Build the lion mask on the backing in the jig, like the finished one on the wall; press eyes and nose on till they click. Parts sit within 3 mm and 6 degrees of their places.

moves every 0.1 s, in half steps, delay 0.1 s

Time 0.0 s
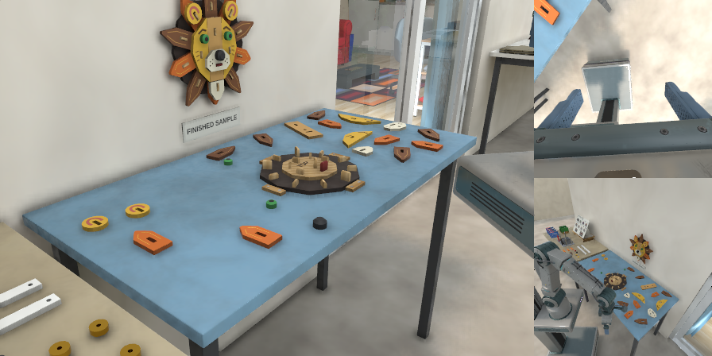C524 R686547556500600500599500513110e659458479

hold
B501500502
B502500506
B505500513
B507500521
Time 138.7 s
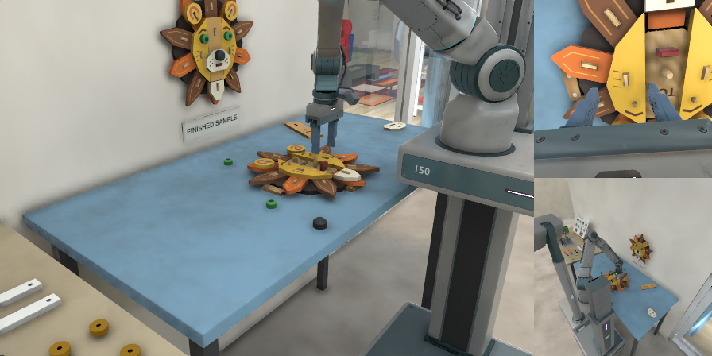C524 R538611549499600499433499426064e540491488

R495482585500512500500
R493494608500516500500
R492498620500518500500
R492500624502518499500
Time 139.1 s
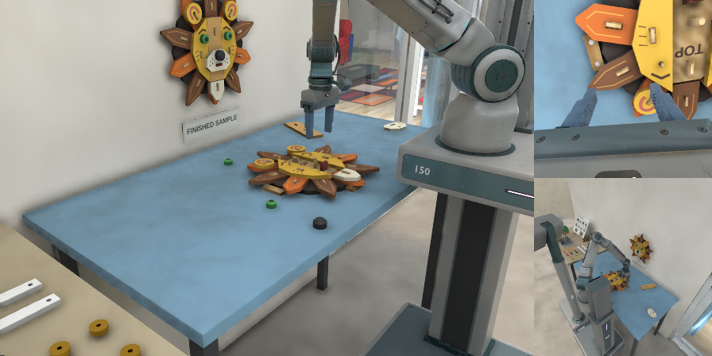C524 R537607571499600499425499434071e536496502

R492502624502518499500
R491502622500518500500
R490502625500518500500
R490500625501518502500
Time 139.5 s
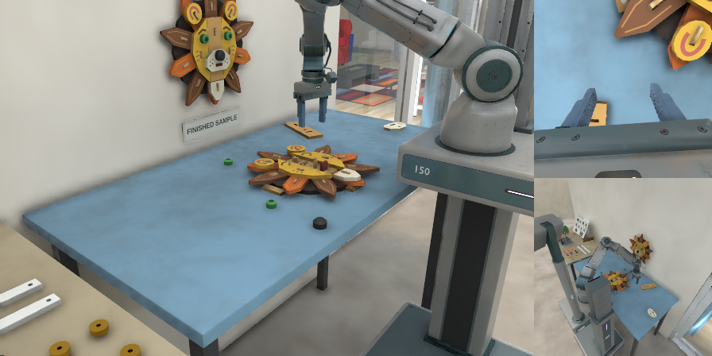C524 R535607595500600499417500444071e534505516

R491502622503516501500
R493504617503516501500
R492516602501516502500
R493532581501512502500
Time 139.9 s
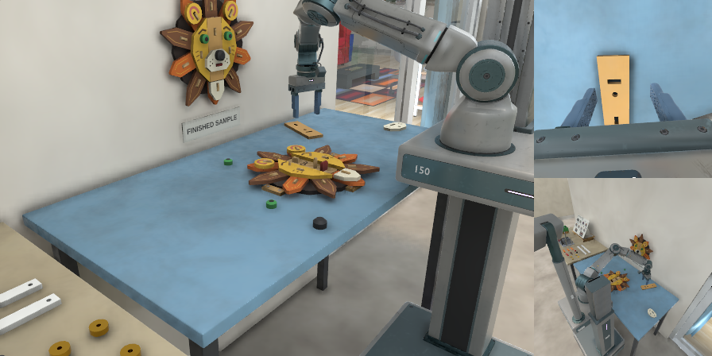C524 R533609624501600499410500456071e537521541

R495538554501508502500
R495532527
R495520509
hold
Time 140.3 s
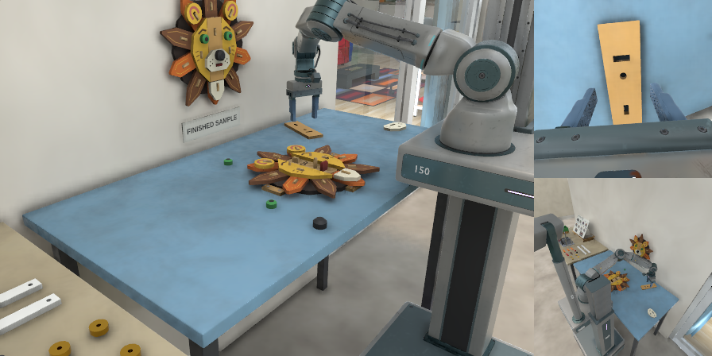C524 R533615631500600499409500459071e540528549

hold
R500500500
hold
R500506500
R500516500
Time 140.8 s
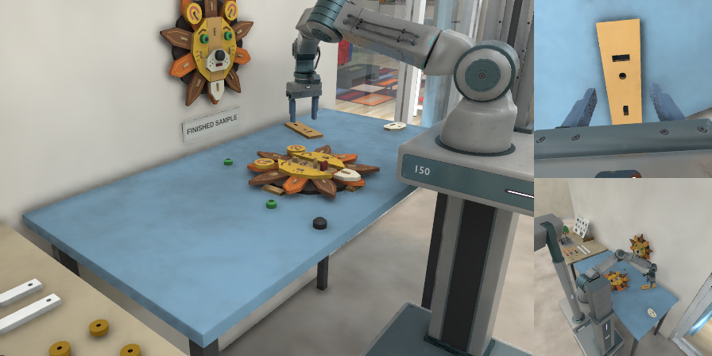C524 R532616631500600500409500459071e540529549

R501528502
R499534503
R498528501
R500518500
